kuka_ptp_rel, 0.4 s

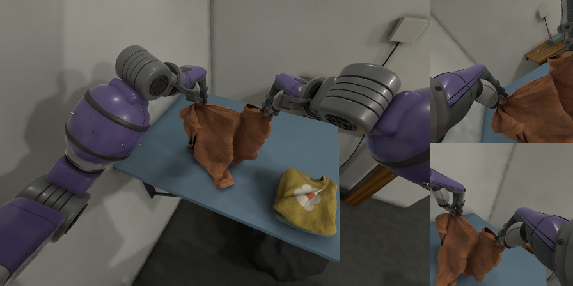R joints 84 46 -62 124 32 -70 72, 534 -63 255, 27 29 -92, 95 8 31, 0, tips 14 42 125, 21 50 126, 4 49 126, -12 47 122. L joints 61 26 -27 112 26 -78 25, 584 109 232, 29 -12 -95, -92 23 -31, 0, tips 13 -40 124, 22 -51 126, 4 -50 126, -13 -47 122. Torso joints 459. Base. Head 8 48. Camera 152 11 544, 66 9 -74, 14 -99 0

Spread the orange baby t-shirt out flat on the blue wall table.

R: PTP_REL {A1 -2.41, A2 -1.04, A3 -1.25, A4 -5.05, A5 -3.08, A6 4.02, A7 -1.82}
R: GRIP(0.3)
L: PTP_REL {A1 -0.41, A2 -0.80, A3 -0.33, A4 -4.78, A5 1.07, A6 5.07, A7 -2.41}
